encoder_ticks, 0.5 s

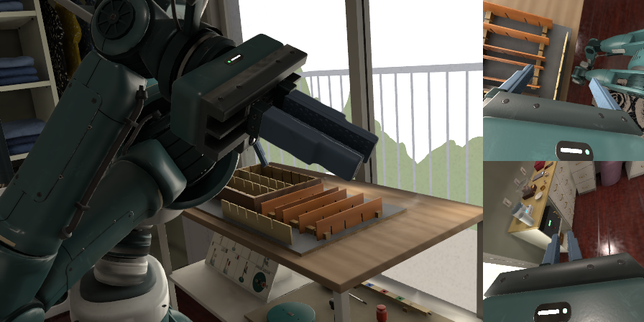R joints 117 146 -51 138 -100 90 44, 124 -575 404, 59 -65 -48, -81 -53 -26, 15. L joints 60 108 -67 135 -60 57 -55, 290 293 184, 16 -54 -83, -96 -29 0, 108. Torso joints 388. Base. Camera -31 -857 479, 25 94 -23, 95 -28 -11
3374,3705,1464,3614,914,3071,2553,15,2733,3273,1287,3584,1365,2700,1425,108,388,0,0,2048

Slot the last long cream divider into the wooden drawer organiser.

3374,3705,1464,3614,914,3071,2553,15,2652,3226,1190,3564,1271,2570,1389,41,388,0,0,2048
